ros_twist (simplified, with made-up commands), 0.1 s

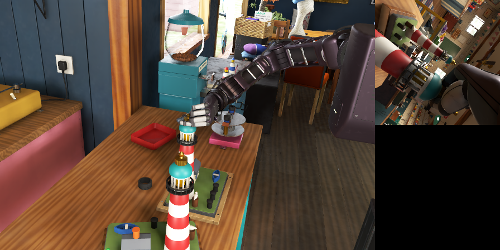R 481 -10 266, 84 52 -16, -53 85 -1, 0, tips 13 31 103, 15 39 101, 5 39 52, -9 36 47, -18 35 43. Base. Camera 256 769 652, 23 -87 -44, -96 -28 5

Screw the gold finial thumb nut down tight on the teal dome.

twist: {linear: {x: 0.002, y: -0.009, z: 0.000}, angular: {x: 0.00, y: -0.03, z: -0.62}}
gripper: {position: 0.000}
thumb: {thumb_x: 0.000, thumb_y: 0.000, thumb_z: 0.000}
index: {index_x: 0.000, index_y: 0.000, index_z: 0.000}
middle: {middle_x: 0.000, middle_y: 0.000, middle_z: 0.000}
ring: {ring_x: 0.000, ring_y: 0.000, ring_z: 0.000}
little: {little_x: 0.000, little_y: 0.000, little_z: 0.000}
cmd_vel: {linear: {x: 0.000, y: 0.000}, angular: {z: 0.00}}
